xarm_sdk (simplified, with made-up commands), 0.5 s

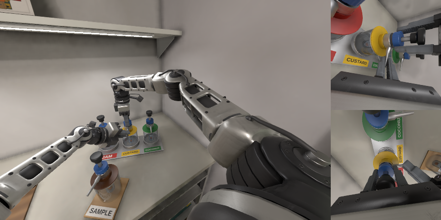R 588 -296 1028, 0 0 -100, -86 51 0, 41. L 538 -256 997, 13 -84 -53, -37 -54 75, 7. Base. Head -48 29. Camera 101 -67 1372, 59 -65 -48, -74 -67 0
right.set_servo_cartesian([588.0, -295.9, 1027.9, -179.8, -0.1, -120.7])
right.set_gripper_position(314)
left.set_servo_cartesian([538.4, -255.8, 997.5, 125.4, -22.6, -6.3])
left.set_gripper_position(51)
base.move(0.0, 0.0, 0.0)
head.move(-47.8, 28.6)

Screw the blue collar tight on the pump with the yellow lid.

right.set_servo_cartesian([587.9, -295.8, 1026.8, -179.8, -0.1, -147.2])
right.set_gripper_position(238)
left.set_servo_cartesian([538.7, -255.8, 997.0, 125.6, -22.3, -6.4])
left.set_gripper_position(3)
base.move(0.0, 0.1, 0.0)
